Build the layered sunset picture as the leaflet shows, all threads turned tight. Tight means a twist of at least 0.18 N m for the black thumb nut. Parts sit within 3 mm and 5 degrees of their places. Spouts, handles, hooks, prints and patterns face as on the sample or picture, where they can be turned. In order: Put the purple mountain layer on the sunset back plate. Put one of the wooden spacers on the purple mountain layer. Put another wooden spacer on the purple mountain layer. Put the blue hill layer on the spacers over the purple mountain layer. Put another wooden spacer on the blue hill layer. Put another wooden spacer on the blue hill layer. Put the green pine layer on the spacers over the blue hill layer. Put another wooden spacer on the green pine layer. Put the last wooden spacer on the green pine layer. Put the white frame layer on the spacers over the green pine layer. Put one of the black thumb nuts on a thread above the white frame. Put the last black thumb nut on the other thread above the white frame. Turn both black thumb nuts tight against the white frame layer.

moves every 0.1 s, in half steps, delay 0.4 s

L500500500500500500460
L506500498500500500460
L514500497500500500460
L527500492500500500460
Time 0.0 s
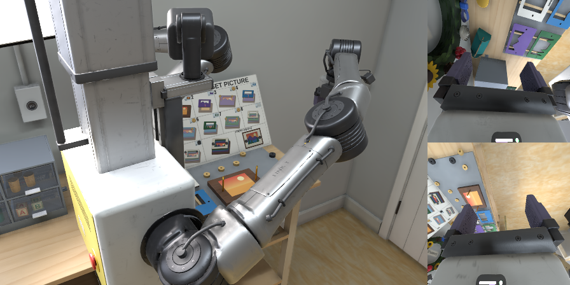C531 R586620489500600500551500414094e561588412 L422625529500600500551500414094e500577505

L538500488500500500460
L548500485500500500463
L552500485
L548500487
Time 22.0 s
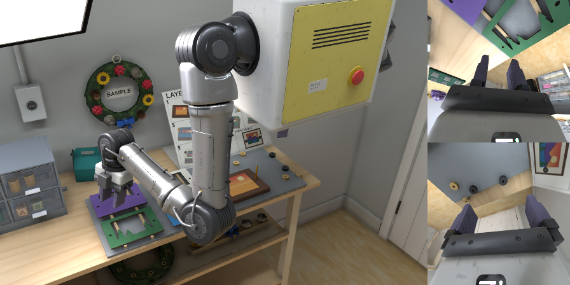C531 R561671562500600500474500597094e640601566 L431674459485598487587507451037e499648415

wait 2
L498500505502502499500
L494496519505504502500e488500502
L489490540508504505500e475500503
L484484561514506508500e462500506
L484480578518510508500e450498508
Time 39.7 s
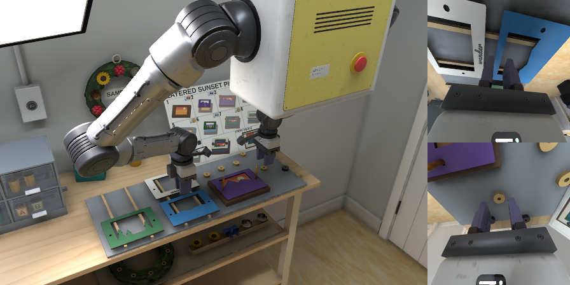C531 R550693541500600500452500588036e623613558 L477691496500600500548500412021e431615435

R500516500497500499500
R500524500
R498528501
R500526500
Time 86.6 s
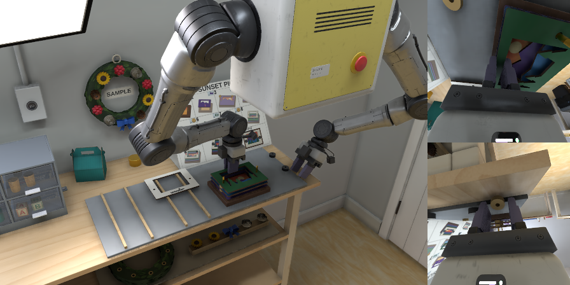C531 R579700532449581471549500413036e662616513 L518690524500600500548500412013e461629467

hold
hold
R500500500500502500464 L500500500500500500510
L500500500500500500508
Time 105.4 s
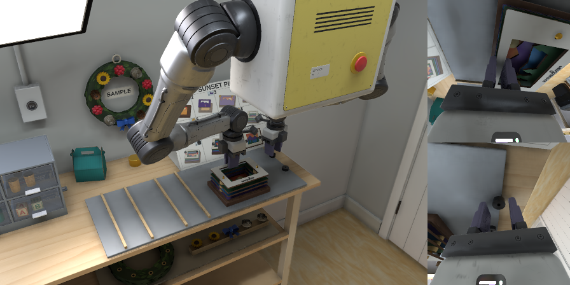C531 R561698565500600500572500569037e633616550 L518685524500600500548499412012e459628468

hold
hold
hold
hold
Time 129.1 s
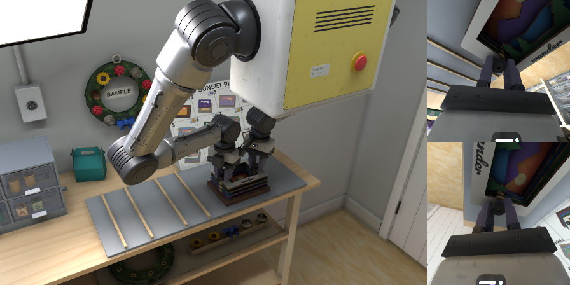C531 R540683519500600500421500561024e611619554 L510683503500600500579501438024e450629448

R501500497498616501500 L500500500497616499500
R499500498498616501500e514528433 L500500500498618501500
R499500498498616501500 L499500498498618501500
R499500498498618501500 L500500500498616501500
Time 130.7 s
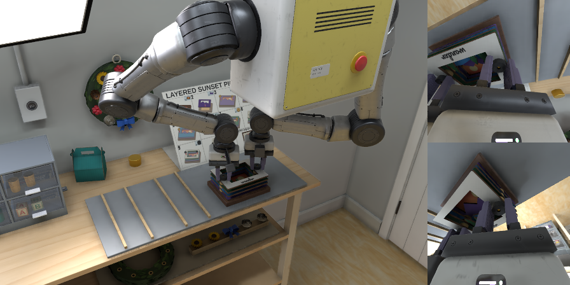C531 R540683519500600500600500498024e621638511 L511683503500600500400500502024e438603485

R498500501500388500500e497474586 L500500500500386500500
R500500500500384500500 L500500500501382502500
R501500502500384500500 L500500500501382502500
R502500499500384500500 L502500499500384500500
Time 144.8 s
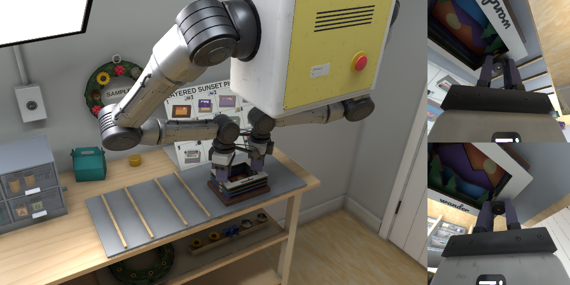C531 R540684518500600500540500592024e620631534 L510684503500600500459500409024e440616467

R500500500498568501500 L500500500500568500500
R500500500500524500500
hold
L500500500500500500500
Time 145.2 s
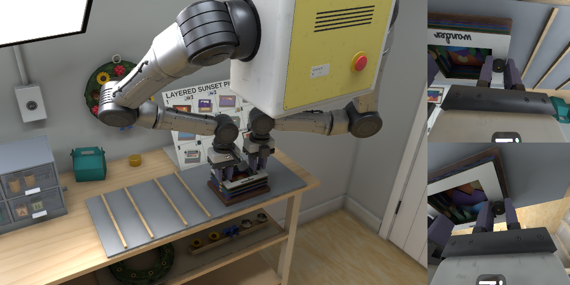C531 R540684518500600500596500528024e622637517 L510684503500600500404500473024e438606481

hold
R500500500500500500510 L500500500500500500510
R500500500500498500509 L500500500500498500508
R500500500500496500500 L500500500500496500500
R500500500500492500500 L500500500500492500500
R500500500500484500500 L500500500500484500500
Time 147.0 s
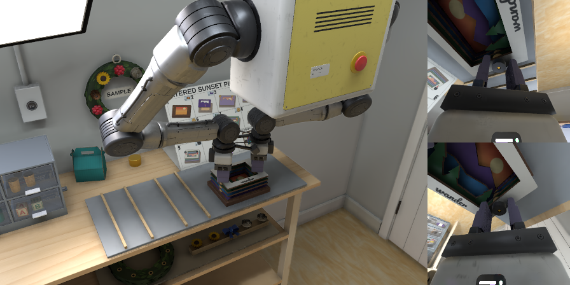C531 R540684518499600500497500600033e618628540 L510684503500600500502500400032e442619462

R500500500500384500500 L501500502501384502500
R500500500500382500500e457456550 L500500500500382500500
R500500500500384500500 L499502498500384500500
R498498501500384500500 L500500500501384502500
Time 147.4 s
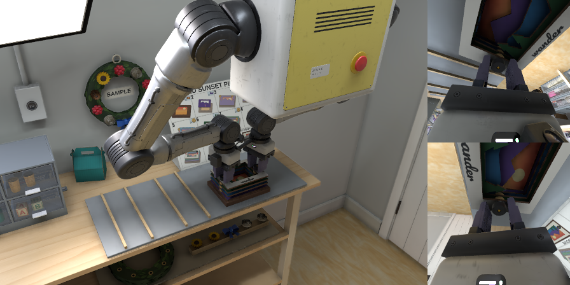C531 R540684518500600500421500562033e612621553 L510684503500600500578500438032e448627450

R499498498499384498500 L502500499501384502500
R500500500499392498500 L502500499503392501500e564520460
R498500501500432500500 L500500500501432502500
R500500500 L498500501500476500500
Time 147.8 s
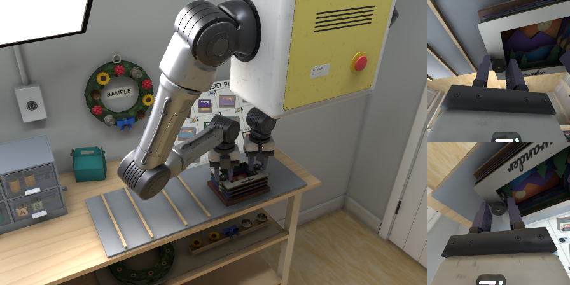C531 R540684518499600500402499479033e603612563 L510684503500600499598500521032e459634439

hold
hold
R500500500500500500483 L502500499500502500484
hold
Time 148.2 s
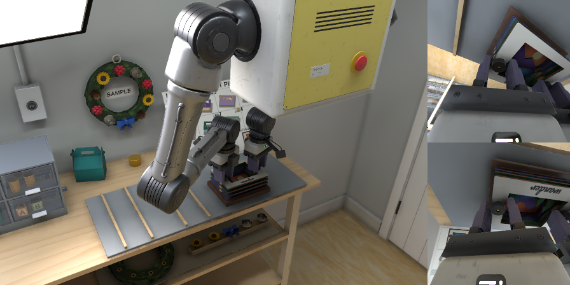C531 R540684518500600500434500425033e593604570 L510684503500600500566501575032e472639431

hold
hold
hold
hold
R500500500498508501500 L500500500500508500500
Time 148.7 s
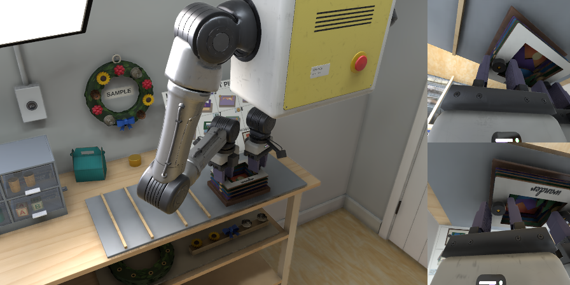C531 R540684518500600500434500425033e593604570 L510684503500600500566500575032e472639430

R500500500498550501500 L501500502500550500500
R500500500500594500500 L501500502500594500500
R499500498500614500500 L500500500500612500500
R499500498500616500500 L500500500500616500500
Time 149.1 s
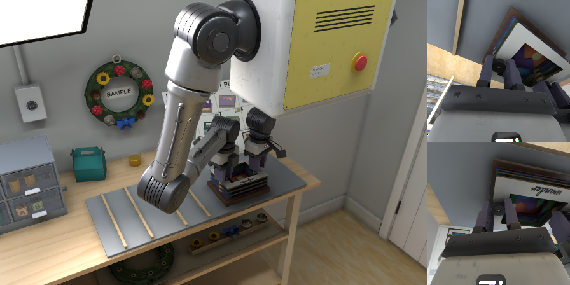C531 R540684518500600500433500425025e593604570 L510684503500600500567500574024e472639431

R499500498500616500500 L500500500500618500500e437468555
R498500501500618500500 L500500500500618500500
R498500501500618500500 L500500500500618500500
R500500500500618500500 L500500500500618500500
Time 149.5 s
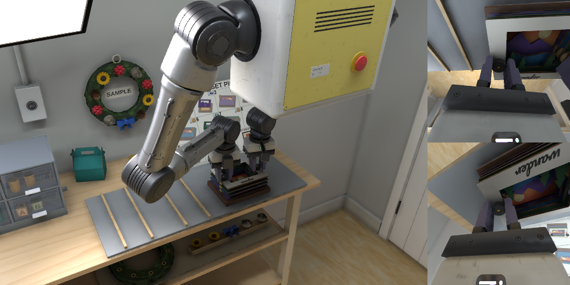C531 R540684518500600500400500495025e604613562 L510684503500600500600500505024e459634439

R499500498500618500500e531534450 L500500500500616500500
R499500498500618500500 L500500500498616501500
R500500500498616501500 L500500500498618501500
R499500498498616501500 L500500500497618499500
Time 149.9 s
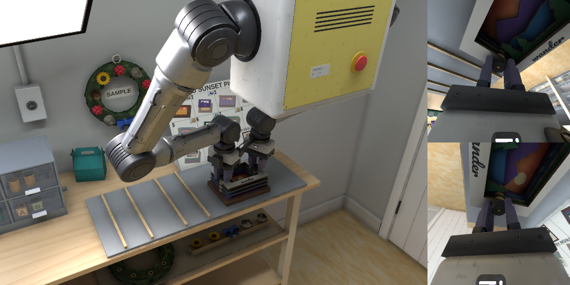C531 R540684518500600500426500567025e611619555 L510684503500600500574500433024e450629448

R499500498500618500500 L500500500497618499500
R499500498500618500500 L500500500498616501500e484454566
R499500498498618501500 L502500499498616501500
R499500498498616501500e507526427 L500500500498618501500
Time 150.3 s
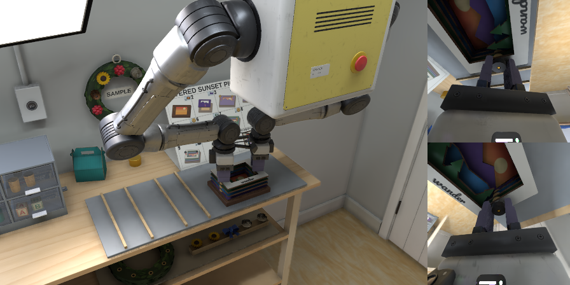C531 R540684518500600500505500600025e617627543 L510684503500600500494500400024e442621460

R499500498500616500500 L500500500498618501500
R499500498500610500500 L500500500498608501500
R499500498500568500500 L500500500498568501500
R500500500500524500500
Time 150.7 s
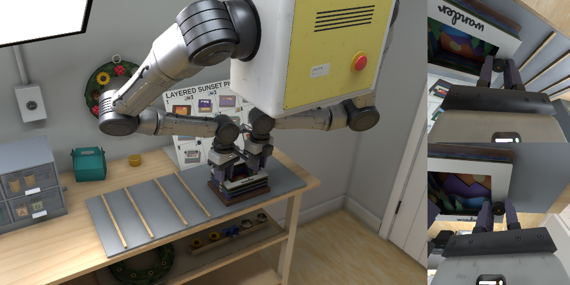C531 R540684518500600500581500559025e621634527 L510684503500600501419500441024e439611474

hold
hold
R498500501500496500510 L500500500500498500510
R498500501500494500509 L500500500500496500508
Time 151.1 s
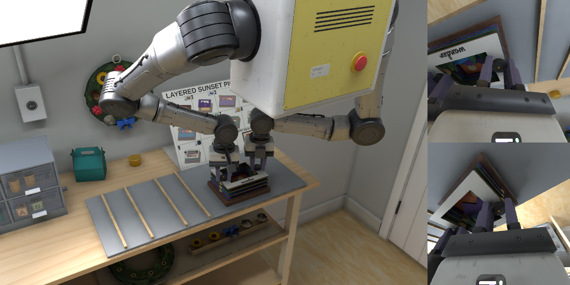C531 R540684518500600500600500500025e621638512 L510684503500600500400500501024e439603485

R500500500500494500500 L500500500501494502500
R500500500500484500500 L500500500501484502500
R499500498500446500500 L500500500500446500500
R497500499500406500500e500480577 L500500500500406500500
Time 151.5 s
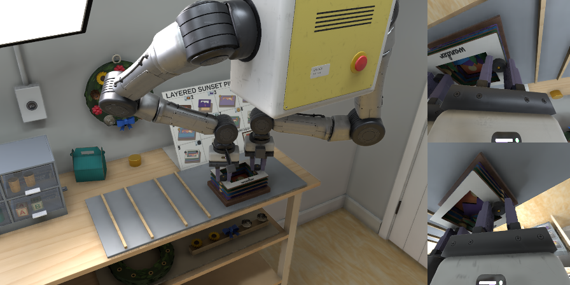C531 R540684518500600500600500501025e621638511 L510684503500600500400500500024e438602485

R501500502500388500500 L499500498500386500500
R503500501500384500500 L500500500500384500500
R499500498498384501500 L500500500500384500500
R500500500498384501500 L500500500501384502500
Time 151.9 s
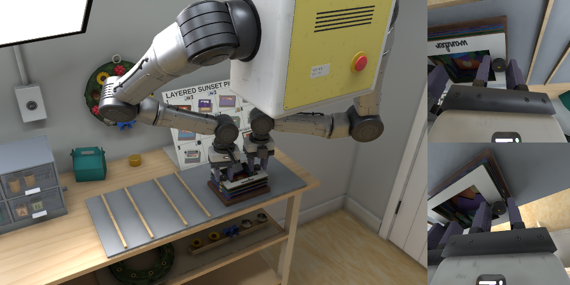C531 R540684518500600500596500529034e621637515 L510684503500600500404500471032e438605482

R501500502500384500500 L500500500501384502500
R500498500500384500500e474466569 L500502500500384500500
R500498500500384500500 L500502500500384500500
R501500502500384500500 L500500500501384502500
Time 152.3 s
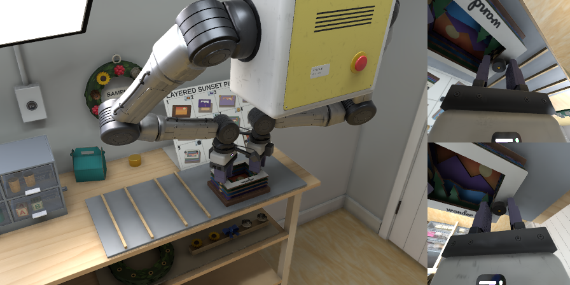C531 R540684518499600500529500596034e619630537 L510684503500600500471500404032e441617466

R499500498500384500500 L502500499503384501500e533532450
R497500499500384500500 L500500500502384499500
R498500501500384500500 L501500502500384500500
R502500499500384500500 L502500499500386500500
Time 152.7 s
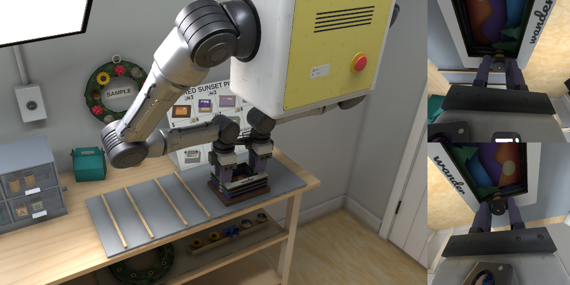C531 R540684518500600500454500589034e615624548 L510684503500600499546499411032e445624456

R502498499500386500500 L502500499501386502500
R498498501500386500500e450454544 L500500500501384502500
R498500501500384500500 L500500500500384500500
R500500500500392500500 L500500500500392500500
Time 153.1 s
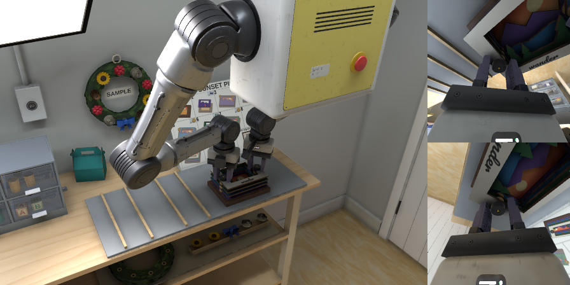C531 R540684518500600500402500521034e608616558 L510684503500600500598500478032e453631445

R500500500500432500500 L500500500501432502500e539510477
hold
L498500501
R500500500500500500500
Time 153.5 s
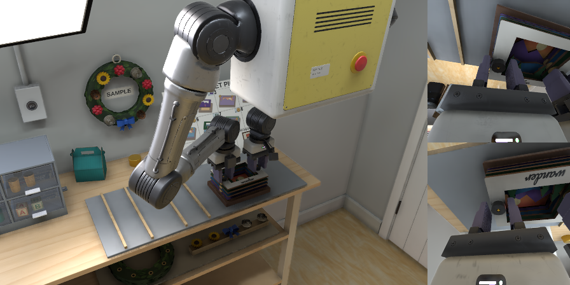C531 R540684518500600500420500439034e597607568 L510684503500600499580500560032e467637434

R502500499
R500500500500500500483 L500500500500500500484
hold
L500500500
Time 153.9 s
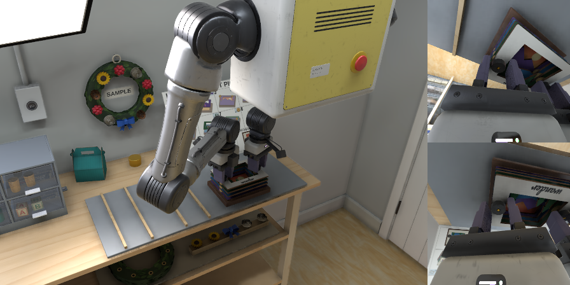C531 R540684518500600500434500425034e593603570 L510684503500600500566500575032e472639431

hold
hold
hold
hold
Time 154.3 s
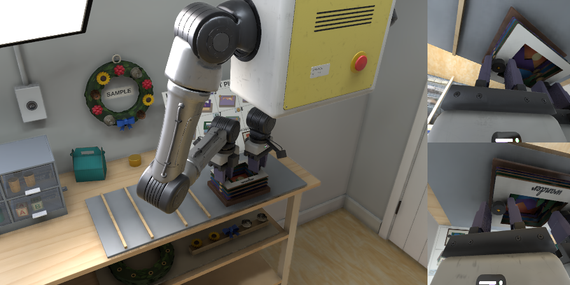C531 R540684518500600500434500425034e593603570 L510684503500600500566501575025e472639431

hold
hold
hold
R500500500500508500500 L500500500500506500500
R500500500500540500500 L500500500500540500500
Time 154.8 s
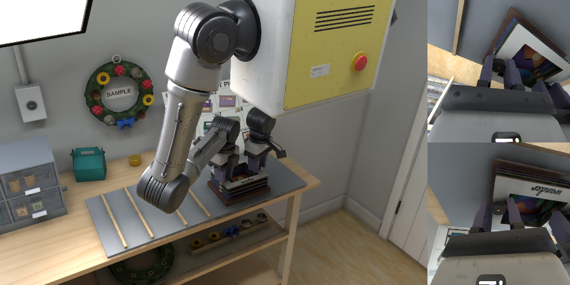C531 R540684518500600500434500425027e593603570 L510684503500600500566501575024e472639431

R500500500500576500500 L501500502500576500500
R500500500500594500500 L500500500499594498500
R499500498498596501500 L500500500499596498500
R499500498498596501500 L500500500499596498500
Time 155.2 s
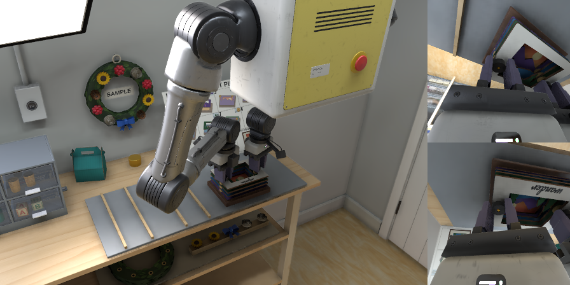C531 R540684518500600500430500429025e593604570 L510684503500600500570501571024e471639431

R500500500500596500500 L500500500499596498500e449474546
R498500501500596500500 L500500500499596498500
R498500501500596500500 L500500500499596498500
R500500500500596500500 L502500499499596498500
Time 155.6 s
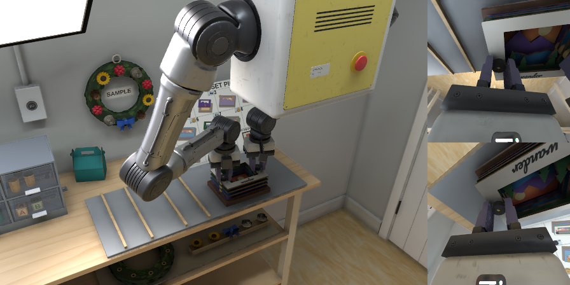C531 R540684518500600500400500490025e602611564 L510684503500600500600500510024e461635438

R499500498500596500500 L502500499499596498500
R499500498500596500500e524526459 L502500499497596499500
R498500501500590500500 L502500499498588501500
R499500503500558500500 L502500499498556501500
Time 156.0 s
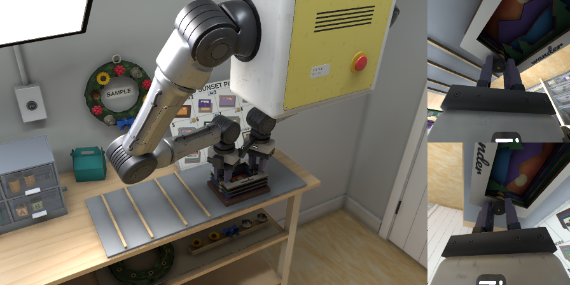C531 R540684518500600500419500559025e610619556 L510684503500600500581501441024e451629447

hold
hold
hold
R500500500500500500500 L500500500500500500500
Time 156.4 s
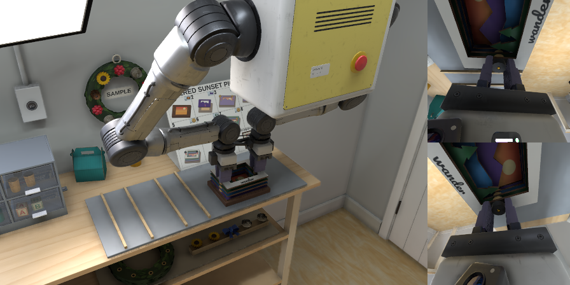C531 R540684518500600500472500596025e615624547 L510684503499600500528500404024e444623457

hold
hold
hold
R500500500500500500513 L500500500500500500513
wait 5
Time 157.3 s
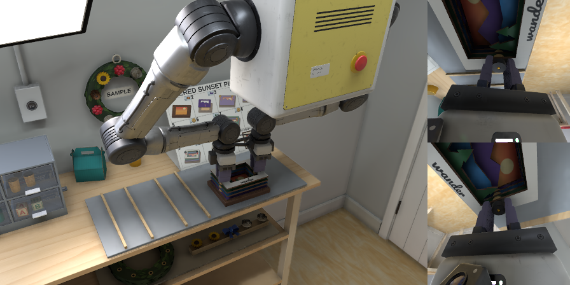C531 R540684518500600500475500597024e616625546 L510684503499600500524500403024e444622458

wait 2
R500488500 L502488499
R499472503500502500500 L501472497499500498500
R499448504 L499450498
R503432503 L495432498
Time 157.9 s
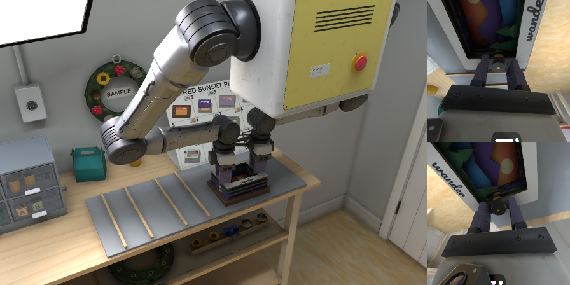C531 R540684518500600500475500597037e616625546 L510684503499600500524500403037e444622458

R519424510 L479424490
R540428522 L458428479
R561448533 L439448467
R574470539500500500500 L428470460
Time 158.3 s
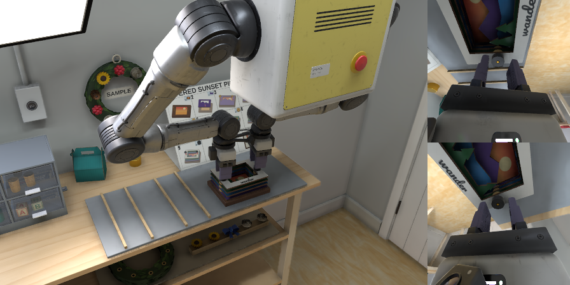C531 R540678518500600500476500597037e616624547 L510678502500600500524500403037e442621458

R561486533 L441486466
R540496522 L461496480
R519500510 L481500490
L494502496
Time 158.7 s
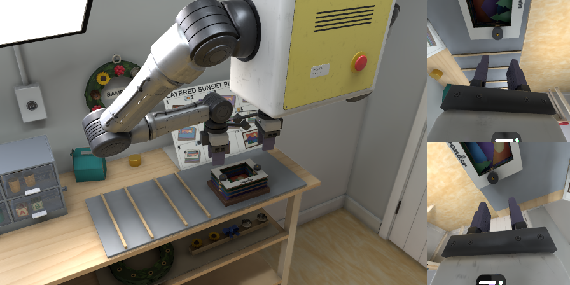C531 R548663523500600500476500597037e624618552 L502663498500600500524500403037e433614454

hold
hold
hold
hold
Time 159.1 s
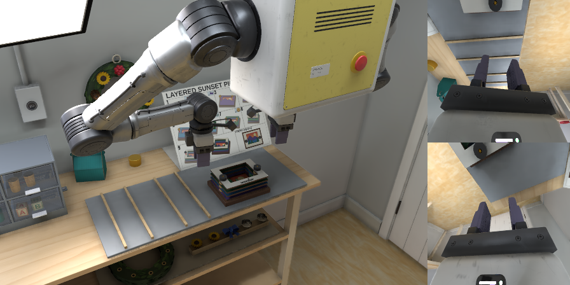C531 R557662528500600500476500597037e635611554 L493661493500600500524500403037e426609446

hold
hold
hold
hold
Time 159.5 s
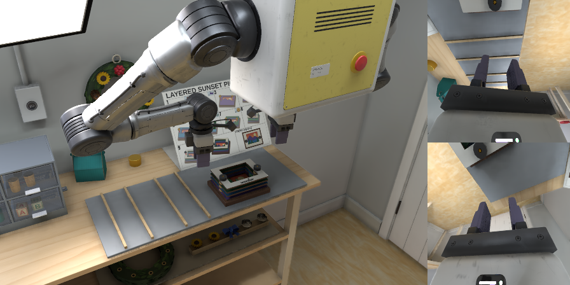C531 R557662528500600500476500597037e635611554 L493662493500600500524500403037e426609446

hold
hold
hold
hold
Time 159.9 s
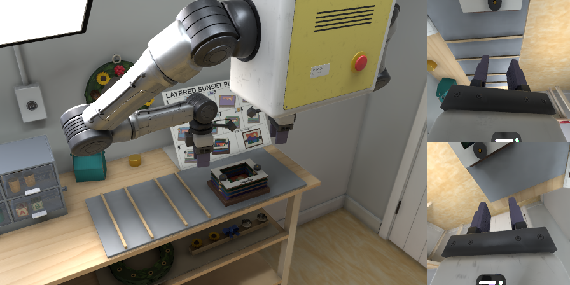C531 R557662528500600500476500597037e635611554 L493662493500600500524500403037e426609446

done
